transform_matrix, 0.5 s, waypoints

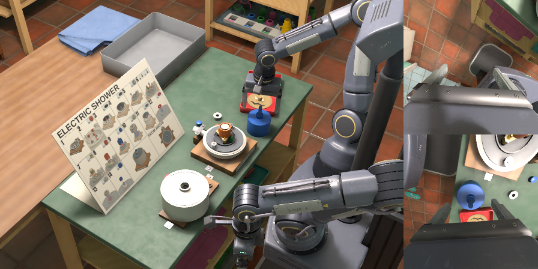R 370 -170 105, 0 0 -100, 94 34 0, 97. L 129 370 113, 0 0 -100, 42 -91 0, 110. Base. Camera -177 1031 1277, 39 -59 -71, -84 -55 0
right matrix: -0.336 0.942 0.005 0.370 0.942 0.336 -0.005 -0.170 -0.006 0.003 -1.000 0.105; gripper: 0.097
left matrix: 0.907 0.421 -0.001 0.129 0.421 -0.907 -0.001 0.370 -0.001 0.000 -1.000 0.113; gripper: 0.110
base: 0.000 0.000 0.000

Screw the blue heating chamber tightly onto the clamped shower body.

right matrix: -0.336 0.942 0.000 0.370 0.942 0.336 0.002 -0.170 0.002 0.000 -1.000 0.052
left matrix: 0.907 0.421 -0.001 0.129 0.421 -0.907 -0.001 0.370 -0.002 0.001 -1.000 0.113
base: 0.000 0.000 0.001
